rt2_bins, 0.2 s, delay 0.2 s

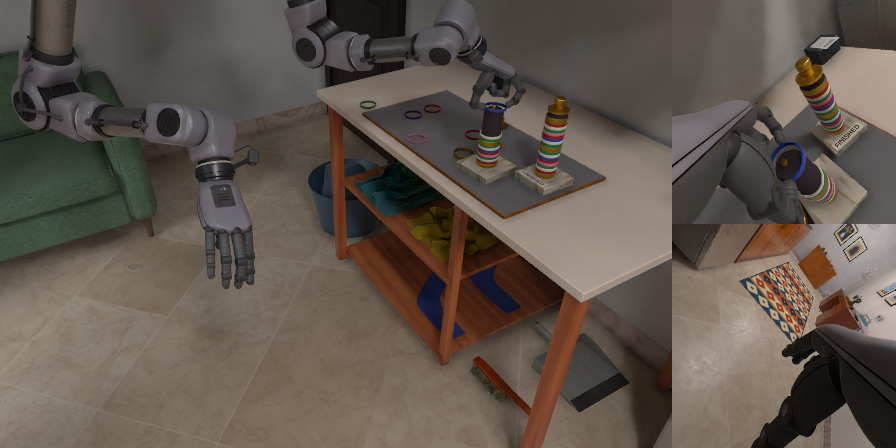R 299 -289 766, -8 -23 -97, 89 -46 3, 96, tips 15 -12 123, 26 105 124, 5 106 125, -16 106 122, -40 102 103. L 522 355 831, 4 -3 -100, -66 -75 0, 28, tips 15 -17 108, 24 -76 110, 5 -44 68, -11 -41 60, -27 -39 55. Base. Camera 855 -779 1363, -45 66 -59, 84 54 -4

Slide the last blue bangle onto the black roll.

0 128 128 128 128 128 128 0 128 128 128 128 128 128 128 128 128 128 128 128 128 128 128 128 127 121 106 108 129 221 128 128 128 128 128 128 128 128 128 128 128 128 128 128 128 128 128 128
